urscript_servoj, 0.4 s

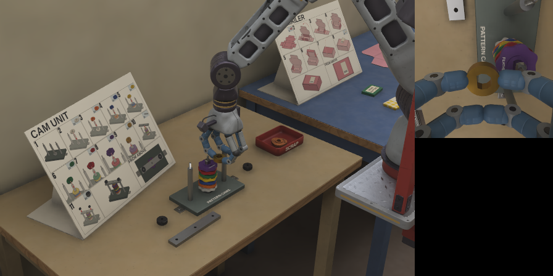R joints -45 29 112 0 39 44, 646 357 906, -1 0 -100, 100 1 -1, 25, tips 19 -21 131, 18 20 131, -18 6 126, -18 -7 126. Torso joints 394. Base. Camera -291 1374 1746, 61 -62 -49, -71 -70 1
servoj([-0.7816, 0.5056, 1.9585, 0.0085, 0.6828, 0.7659])
rq_move(204)
set_thumb([0.019, -0.021, 0.131])
set_index([0.018, 0.020, 0.131])
set_middle([-0.018, 0.006, 0.126])
set_ring([-0.018, -0.007, 0.126])
set_torso([0.394])
set_base([0.000, 0.000, 0.0000])

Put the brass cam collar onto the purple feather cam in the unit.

servoj([-0.7290, 0.5527, 1.8600, 0.0043, 0.7331, 0.7210])
rq_move(233)
set_thumb([0.019, -0.005, 0.122])
set_index([0.018, -0.005, 0.117])
set_middle([-0.018, -0.004, 0.120])
set_ring([-0.018, 0.003, 0.120])
